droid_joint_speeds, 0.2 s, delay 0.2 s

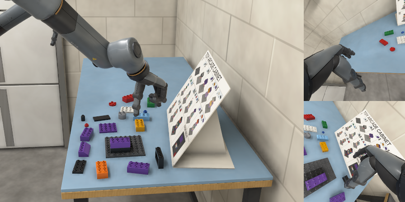R joints 32 103 -71 107 68 -14 33, 503 -503 170, -1 0 -100, 100 6 -1, 57, tips 17 -4 123, 28 96 125, 6 44 74, -13 40 67. L joints 17 23 -30 123 6 -95 41, 528 121 248, 0 0 -100, -100 0 0, 96, tips 17 13 122, 29 -106 123, 6 -107 125, -18 -107 121. Torso joints 794. Base. Camera -115 -1295 617, 57 72 -39, 79 -61 2

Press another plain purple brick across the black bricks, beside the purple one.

[-0.65, -0.11, 0.71, 0.12, -0.80, -0.86, 1.66, 0.40, 0.000, 0.000, 0.000, 0.000, 0.000, 0.000, 0.000, 0.000, 0.000, 0.000, 0.000, 0.000, 0.00, 0.00, 0.00, 0.00, 0.00, 0.00, 0.00, 0.00, 0.000, 0.000, 0.000, 0.000, 0.000, 0.000, 0.000, 0.000, 0.000, 0.000, 0.000, 0.000, 0.000, 0.000, 0.000, 0.00]
